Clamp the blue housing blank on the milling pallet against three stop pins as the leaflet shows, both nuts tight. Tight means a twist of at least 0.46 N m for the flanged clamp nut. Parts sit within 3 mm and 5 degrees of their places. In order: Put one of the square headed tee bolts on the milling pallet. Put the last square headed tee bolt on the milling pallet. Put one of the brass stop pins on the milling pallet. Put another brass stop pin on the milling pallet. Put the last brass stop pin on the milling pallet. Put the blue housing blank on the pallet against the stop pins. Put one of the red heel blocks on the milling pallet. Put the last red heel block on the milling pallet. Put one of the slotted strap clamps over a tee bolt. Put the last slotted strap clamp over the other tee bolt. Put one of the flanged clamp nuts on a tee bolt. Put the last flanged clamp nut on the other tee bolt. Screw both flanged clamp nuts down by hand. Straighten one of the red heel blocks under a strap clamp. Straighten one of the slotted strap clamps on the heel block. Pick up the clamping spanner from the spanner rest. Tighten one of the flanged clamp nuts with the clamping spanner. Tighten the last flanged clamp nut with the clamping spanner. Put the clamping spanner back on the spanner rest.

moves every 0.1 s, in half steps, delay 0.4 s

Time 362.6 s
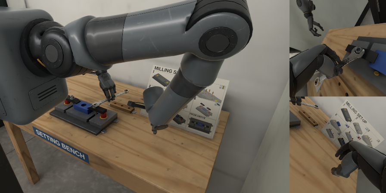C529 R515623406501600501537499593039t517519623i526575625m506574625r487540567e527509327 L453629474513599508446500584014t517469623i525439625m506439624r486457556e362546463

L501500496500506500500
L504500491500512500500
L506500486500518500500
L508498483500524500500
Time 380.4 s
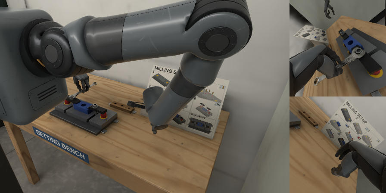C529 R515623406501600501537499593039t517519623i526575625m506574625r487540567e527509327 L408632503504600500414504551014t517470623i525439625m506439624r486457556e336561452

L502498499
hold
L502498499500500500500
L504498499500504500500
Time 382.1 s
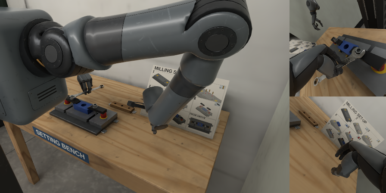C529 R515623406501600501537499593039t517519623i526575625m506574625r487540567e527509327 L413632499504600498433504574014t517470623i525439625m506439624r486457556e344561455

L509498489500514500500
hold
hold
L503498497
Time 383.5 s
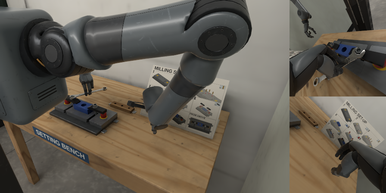C529 R515623407501600501537499593039t517519623i526575625m506574625r487540567e527509327 L416632496503600498450504587014t517470623i525439625m506439624r486457556e350560457

L502498499499498498500
L501498502499496498500
L499498504500494500500
L499498504500492500500
L499498504
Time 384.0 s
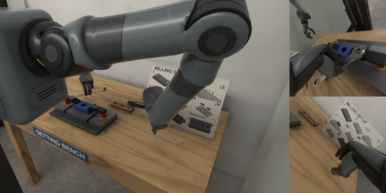C529 R515623407501600501537499593039t517519623i526575625m506574625r487540567e527509327 L416632495503600498451504587014t517470623i525439625m506439624r486457556e350560457

L499500504
L501500504
L501498504
L503498503
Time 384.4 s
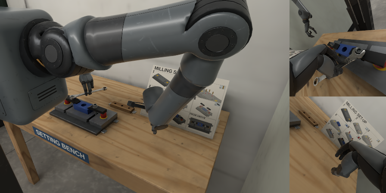C529 R515623406501600501537499593039t517519623i526575625m506574625r487540567e527509327 L416632496504600498447504585014t517470623i525439625m506439624r486457556e349560456

L503498503
hold
hold
L500498500
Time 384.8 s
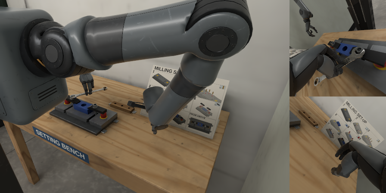C529 R515623406501600501537499593039t517519623i526575625m506574625r487540567e527509327 L416632497504600498447504585014t517470623i525439625m506439624r486457556e350560457

hold
hold
L505498505
L511498509
L512498511
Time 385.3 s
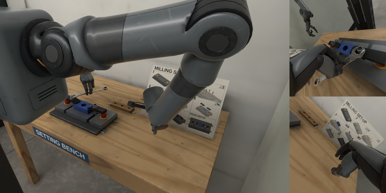C529 R515623406501600501537499593039t517519623i526575625m506574625r487540567e527509327 L416632498504600498447504585014t517470623i525439625m506439624r486457556e351560457

L511494509
L508484508
L503476503
hold
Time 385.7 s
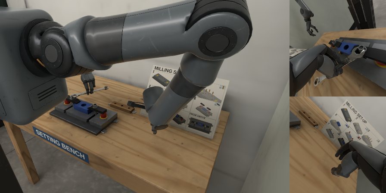C529 R515623406501600501537499593039t517519623i526575625m506574625r487540567e527509327 L418632499504600498447504585014t517470623i525439625m506439624r486457556e354559457

L498494499
hold
L500498500
L498496501500498500500
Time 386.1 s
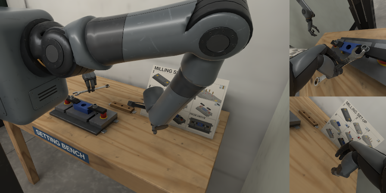C529 R515623406501600501537499593039t517519623i526575625m506574625r487540567e527509327 L419628500504600498447504585014t517470623i525439625m506439624r486457556e355558458

L487486504500490500500
L471478506500476500500
L447480513500460500500
L428488518500448500500e405494479
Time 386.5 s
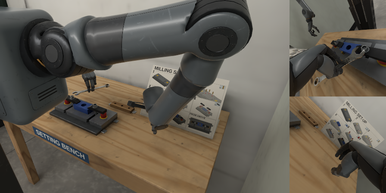C529 R515623406501600501537499593039t517519623i526575625m506574625r487540567e527509327 L419628500504600498446504584014t517470623i525439625m506439624r486457556e354558458

L421494520498440501500e403492471
L421498520498438501500e407492464
L425500521500440500500e414490460
L425498521500440500500e420484458
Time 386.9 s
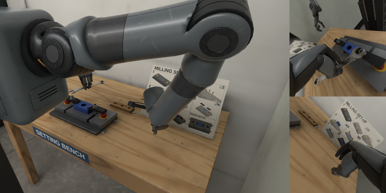C529 R515623406501600501537499593039t517519623i526575625m506574625r487540567e527509327 L409625503504600499425503566014t517470623i525439625m506439624r486457556e339558455

L424498519499440498500e425478457
L422498520499440498500
L422500520500440500500
L422500520500440500500
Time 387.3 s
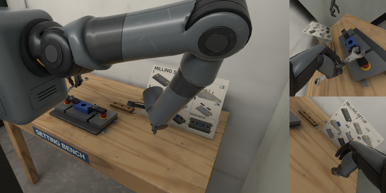C529 R515623407501600501537499593039t517519623i526575625m506574625r487540567e527509327 L392624508503600500403503526014t517470623i525439625m506439624r486457556e320555447

L423498522500440500500
L423498522498440501500
L424500519498440501500
L424502519500440500500
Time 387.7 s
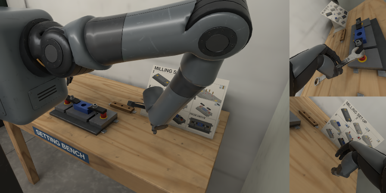C529 R515623406501600501537499593039t517519623i526575625m506574625r487540567e527509327 L375625512504600501402504480014t517470623i525439625m506439624r486457556e306549438

L422506520500438500500
L426516519500442500500
L440546515500452500500
L458574512500466500500
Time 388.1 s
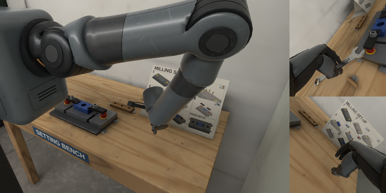C529 R515623406501600501537499593039t517519623i526575625m506574625r487540567e527509327 L358625517503600501421503438014t517470623i525439625m506439624r486457556e299542431

L479582508500482500500
L493574504
L500550500
L501524498
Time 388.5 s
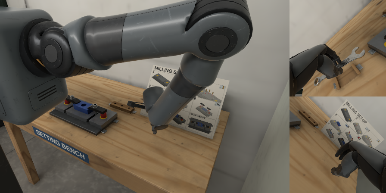C529 R515623406501600501537499593039t517519623i526575625m506574625r487540567e527509327 L345634521503600502448503415014t517470623i525439625m506439624r486457556e297546427

L501508498
L499502498
hold
hold
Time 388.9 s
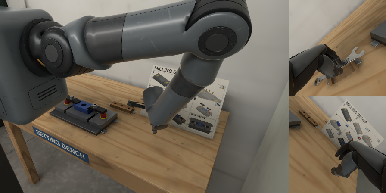C529 R515623407501600501537499593039t517519623i526575625m506574625r487540567e527509327 L344645521503600502450503414014t517470623i525439625m506439624r486457556e301554428

L500504500502498501500
L502512499
L501514498501500502500
L502512499501500502500
